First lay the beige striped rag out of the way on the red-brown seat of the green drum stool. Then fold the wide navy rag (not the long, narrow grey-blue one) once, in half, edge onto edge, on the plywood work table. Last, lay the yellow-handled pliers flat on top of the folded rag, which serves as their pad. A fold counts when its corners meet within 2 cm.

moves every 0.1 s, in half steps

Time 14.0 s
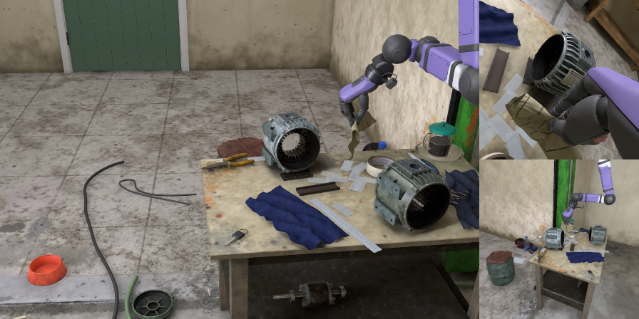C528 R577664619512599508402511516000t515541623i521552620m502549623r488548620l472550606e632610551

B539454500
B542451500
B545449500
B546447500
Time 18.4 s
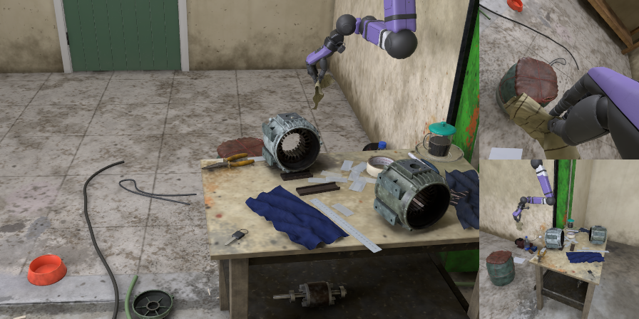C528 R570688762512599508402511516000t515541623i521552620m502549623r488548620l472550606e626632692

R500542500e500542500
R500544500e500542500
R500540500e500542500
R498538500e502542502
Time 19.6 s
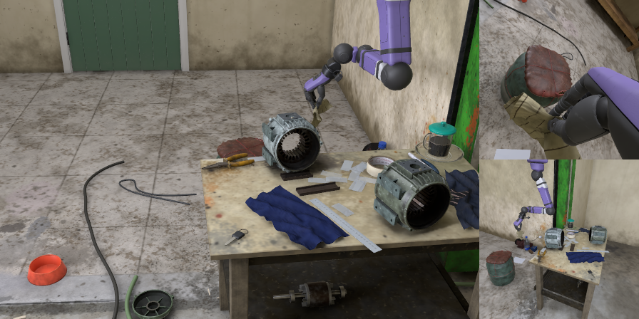C528 R570714762512599508402511516000t515541623i521552620m502549623r488548620l472550606e626659692

R500516500e495530505
hold
hold
hold
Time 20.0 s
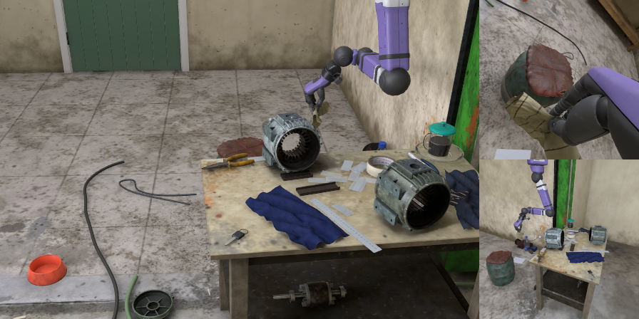C528 R570716762512599508402511516000t515541623i521552620m502549623r488548620l472550606e625662693

hold
hold
R478508504498502502500
R455514508495504505500
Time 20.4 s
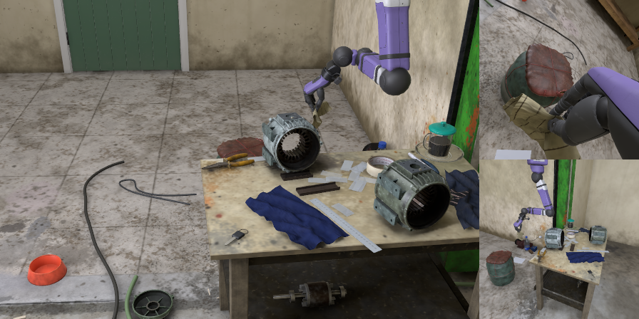C528 R568717762511599507402510516000t514541623i521552620m502549623r488548620l472550606e627663694

R433518513493508505500
R416522518493510507500
R405526514493512509500
R399528513495514509500
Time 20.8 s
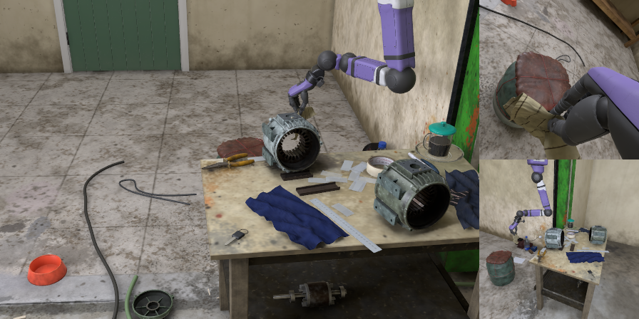C528 R551722764507600501403507522000t514541623i521552620m502549623r488548620l472550606e634666707

R398528511497514507500
R396528511499514506500
R396528509499516506500
R395528505501518506500
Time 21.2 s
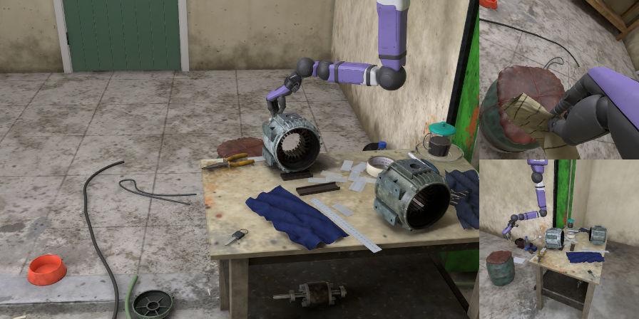C528 R529728766503600498405504532000t514541623i521552620m502549623r488548620l472550606e628669722

R399528505503518504500
R405526504503516504500
R423520503503514504500
R445514501504510501500
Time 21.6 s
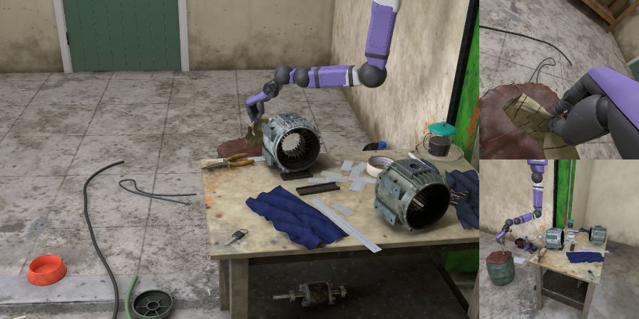C528 R510733766501600499410501543000t514541623i521552620m502549623r488548620l472550606e614670730

R474508500502506502500
hold
hold
R500500500
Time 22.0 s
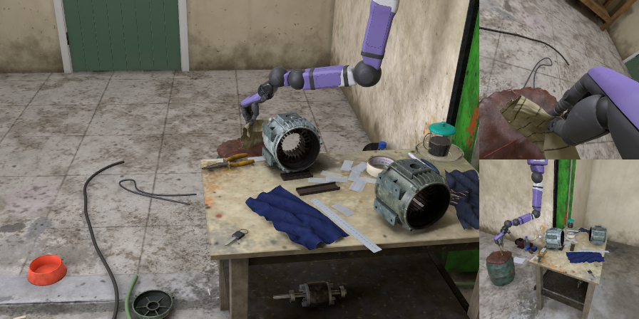C528 R506734767500600500411500546000t514541623i521552620m502549623r488548620l472550606e611670731

hold
hold
hold
hold
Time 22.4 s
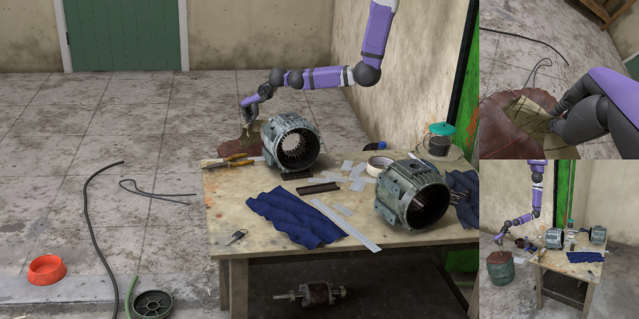C528 R506734766500600500411500546000t514541623i521552620m502549623r488548620l472550606e611670731

hold
hold
hold
hold
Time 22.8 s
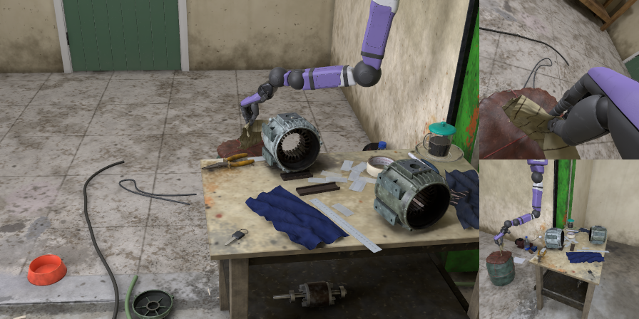C528 R506734766500600500411500546000t514541623i521552620m502549623r488548620l472550606e611670731

hold
hold
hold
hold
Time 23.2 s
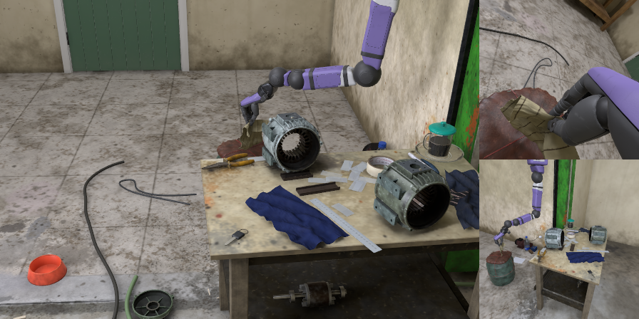C528 R506734766500600500411500546000t514541623i521552620m502549623r488548620l472550606e611670731

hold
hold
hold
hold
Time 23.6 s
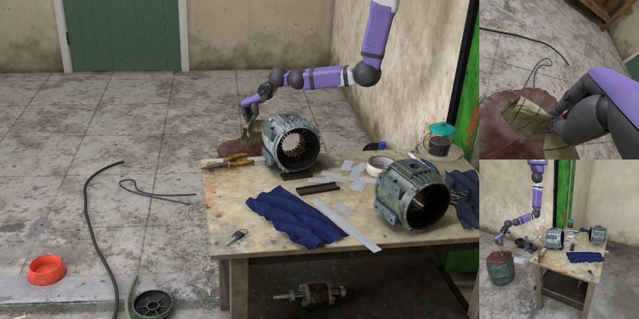C528 R506734766500600500411500546000t514541623i521552620m502549623r488548620l472550606e611670731

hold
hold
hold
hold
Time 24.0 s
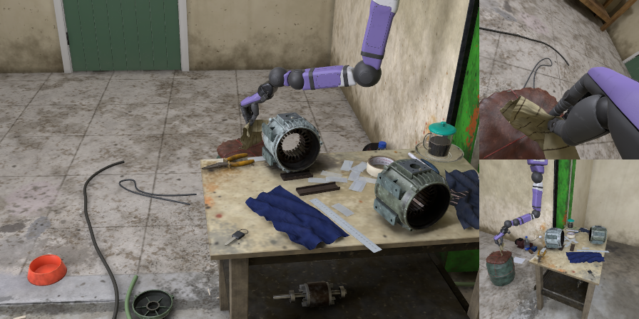C528 R506734766500600500411500546000t514541623i521552620m502549623r488548620l472550606e611670731

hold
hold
R496514513
R490530526
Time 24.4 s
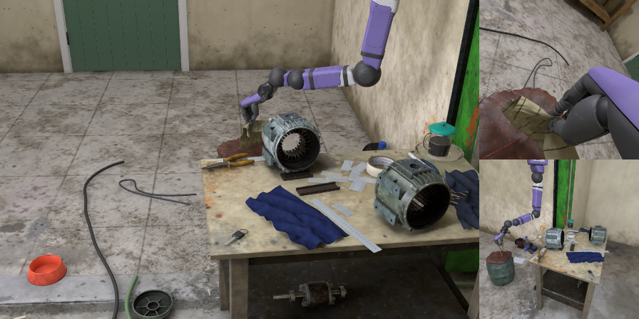C528 R506735767500600500411500545000t514541623i521552620m502549623r488548620l472550606e610669731

R484544539
R484552537
R491554522
R500550500
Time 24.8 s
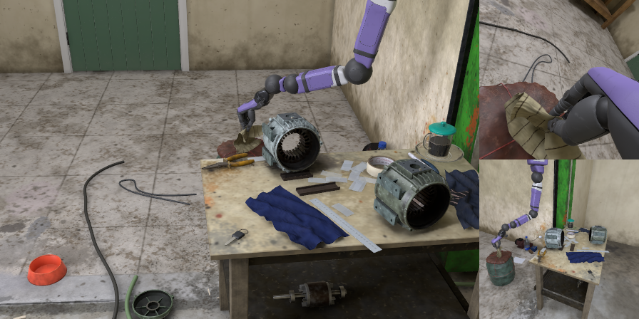C528 R503745774500600500411500546000t514541623i521552620m502549623r488548620l472550606e603668735

R509544482
R510540476
R512538474
R510538474
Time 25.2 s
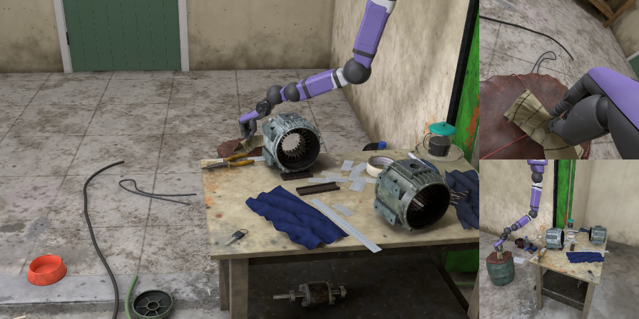C528 R505754770500600500411500545000t514541623i521552620m502549623r488548620l472550606e602668734

R510536474
R509530478
R506516487
hold
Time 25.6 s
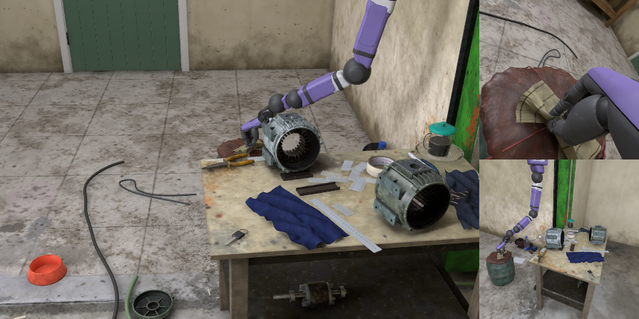C528 R506760765500600500411500546000t514541623i521552620m502549623r488548620l472550606e602668733

hold
hold
Rt505530483i499486494m502493496r500502500l500502501
Rt502510494i500501500m501506500r499511501l498510502
Rt501488499i501512502m500520500r499521501l499521502
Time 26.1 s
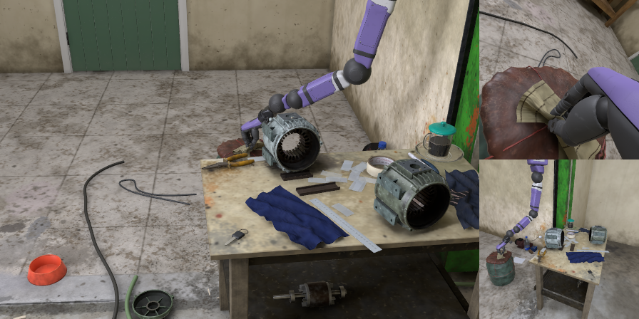C528 R507760765500600500411500546000t514542622i520555621m503553623r487555620l471556608e602668733

Rt501480500i501521502m500521500r500522500l500520501
Rt501475500i500521501m501516499
Rt500487500i500512501m501509499r501507499l501508499
Rr500504499l501505499
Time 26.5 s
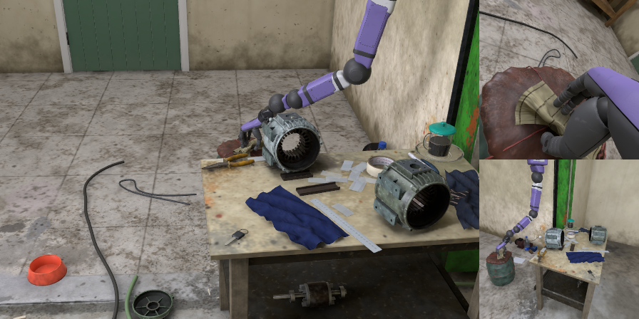C528 R506760765500600500411500546040t515520622i521576623m504573623r488573620l471575608e602668733

Ri500499500
Rt500501500i500499500
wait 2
R498476500501502506500
R494448499500504514500
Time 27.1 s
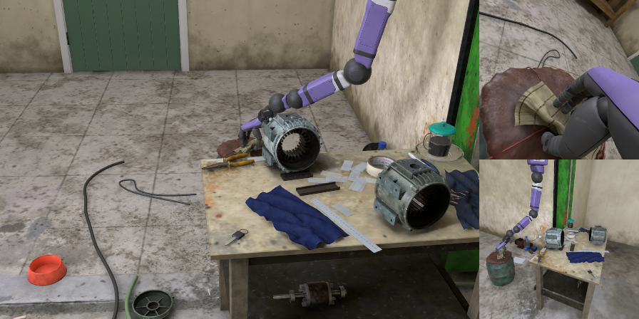C528 R506758766498600500411498546039t515521622i521575623m504574623r487575619l472577607e603669733

R493420497499504520500
R491402497500506524500
R490390500500506526500
R489388498503506528500
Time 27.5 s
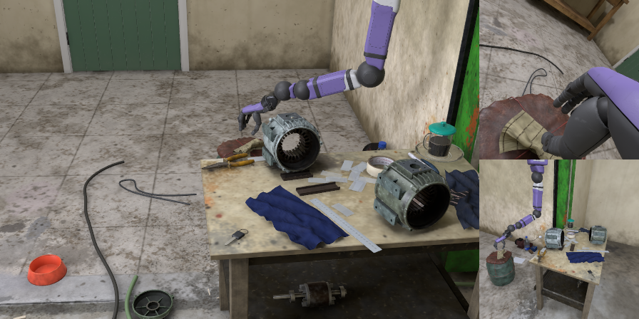C528 R504739765482598500415484549039t515521622i521575623m504574623r487575619l472577607e615670730

R489386498501506528500
R489388498501506528500
R490388500501506528500
R491388497500506526500
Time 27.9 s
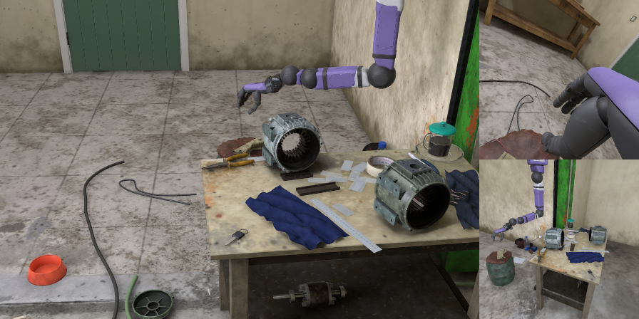C528 R501717765464593502421469553039t515521622i521575623m504574623r487575619l472577607e623670727

R493388497500506526500
R491388497501506528500
R491392497498504527500
R492398499498504525500
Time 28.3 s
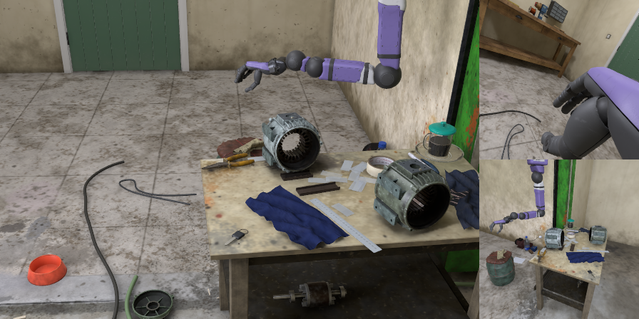C528 R499690764445583504432453556039t515521622i521575623m504574623r487575619l472577607e627669726

R494418501499504520500
R496442499501504516500
R498470498
hold
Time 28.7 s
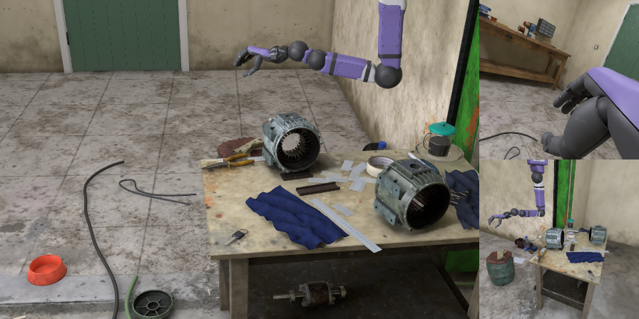C528 R498677764436577505439445558039t515521622i521575623m504574623r487575619l472577607e628669726

hold
hold
R500500500
R500492500e500492500
R500478500e500480500
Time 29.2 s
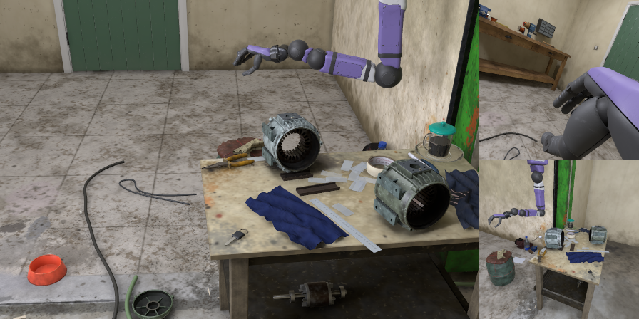C528 R498675764436577505439445558039t515521622i521575623m504574623r487575619l472577607e628669726

R500464500e500466500
R500454500e500458500
R500448500e498456500
R500452500e498458500
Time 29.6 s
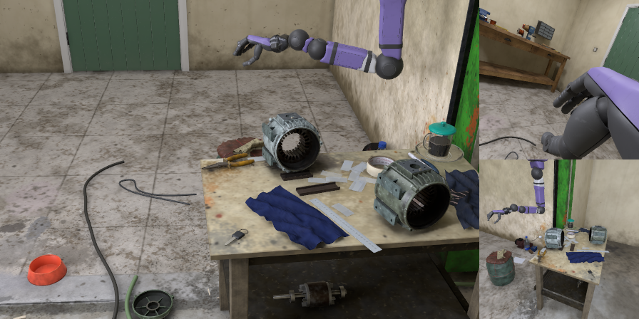C528 R498665764436577505439445558039t515521622i521575623m504574623r487575619l472577607e628661727

R500458500e500458500
R500458500e500458500
R500460500e500458500
R500458500e500458500
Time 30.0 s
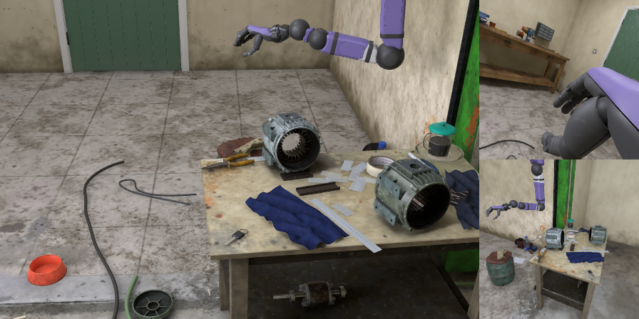C528 R498656764436577505439445558039t515521622i521575623m504574623r487575619l472577607e628652727

R500460500e500458500
R500460500e500458500
R500462500e502458500
R500470500e502458500
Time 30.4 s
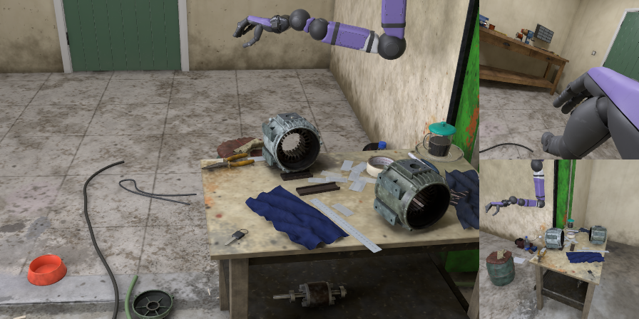C528 R498648764436576505439445558039t515521622i521575623m504574623r487575619l472577607e628643727

R500484500e502472500
hold
hold
hold
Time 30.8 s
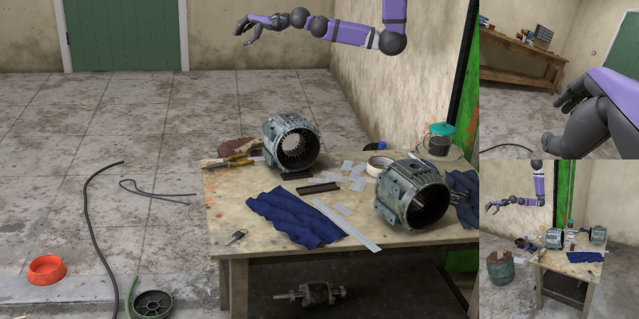C528 R498647764436577505439445558039t515521622i521575623m504574623r487575619l472577607e628639726

hold
hold
B498501500
B496504500
B494508500
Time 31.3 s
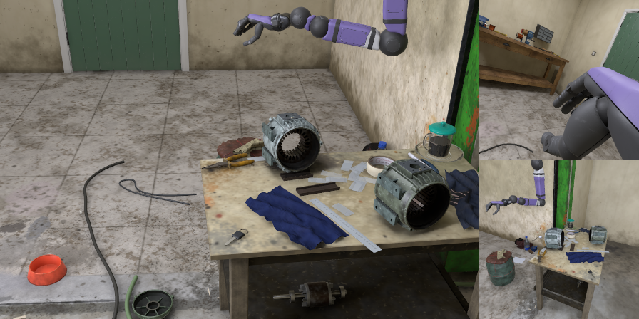C528 R498647763436577505439445558039t515521622i521575623m504574623r487575619l472577607e628639726

R500500498 B490511500
B486515500
B484519500
B481523501
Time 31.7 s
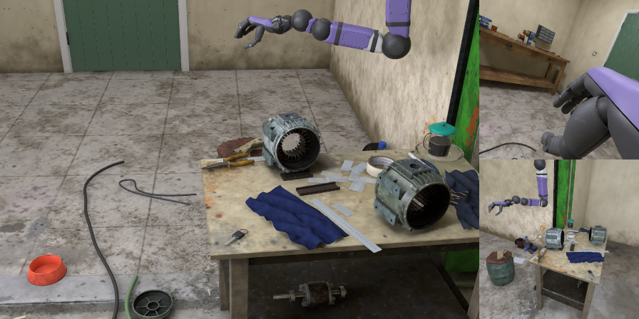C528 R498647754436577505439445558039t515521622i521575623m504574623r487575619l472577607e629639717

B477526501
B474529500
B472532500
B470535501
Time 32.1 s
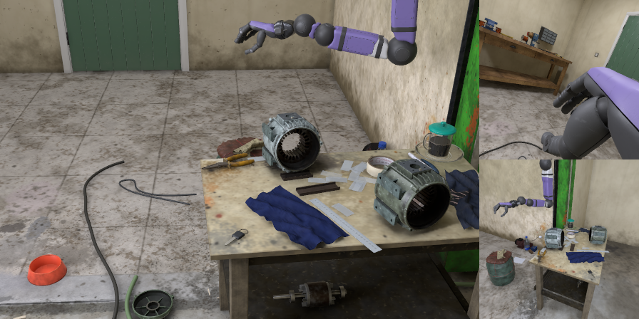C528 R499647736436577505439445558039t515521622i521575623m504574623r487575619l472577607e630639701

B467538501
B464541500
B462544500
B461547501
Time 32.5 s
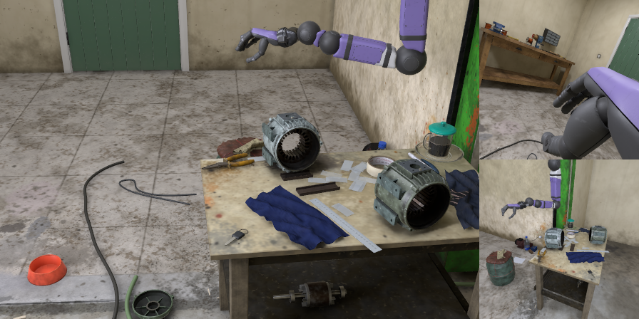C528 R501647713436577505439445558039t515521622i521575623m504574623r487575619l472577607e631639679

B459549501
B456550501
B455552501
B454554501
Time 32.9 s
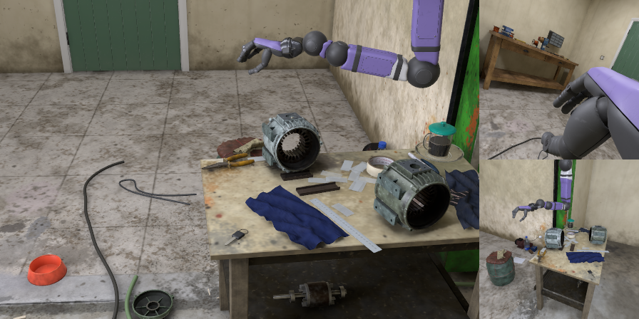C528 R502647684436577505439445557039t515521622i521575623m504574623r487575619l472577607e632639650

B453555500
B452556500
B451557501
B451558501
